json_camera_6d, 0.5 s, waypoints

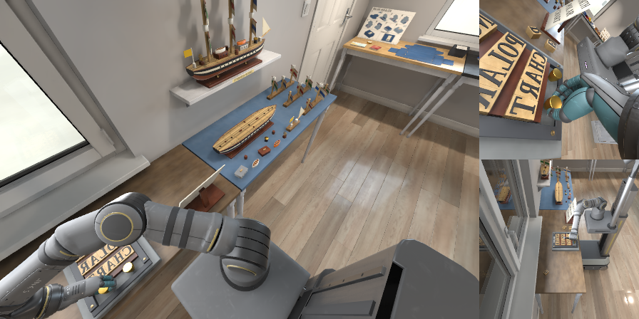R -397 378 529, -1 65 76, 91 -31 27, 21, tips 12 22 104, 20 56 105, 5 55 105. Base. Head -48 50. Camera 696, 0 -65 -76
{"arm": {"position": [-0.397, 0.378, 0.529], "rotation": [-0.408, -0.693, 0.594, 0.913, -0.306, 0.270], "gripper": 0.021, "thumb": [0.012, 0.022, 0.104], "index": [0.020, 0.056, 0.105], "middle": [0.005, 0.055, 0.105]}, "base": [0.000, 0.000, 0.000], "head": [-0.843, 0.865]}

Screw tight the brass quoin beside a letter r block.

{"arm": {"position": [-0.398, 0.378, 0.529], "rotation": [-0.115, -0.754, 0.646, 0.993, -0.084, 0.079], "gripper": 0.028, "thumb": [0.012, 0.018, 0.104], "index": [0.020, 0.060, 0.105], "middle": [0.005, 0.058, 0.105]}, "base": [0.000, 0.000, 0.000], "head": [-0.842, 0.864]}
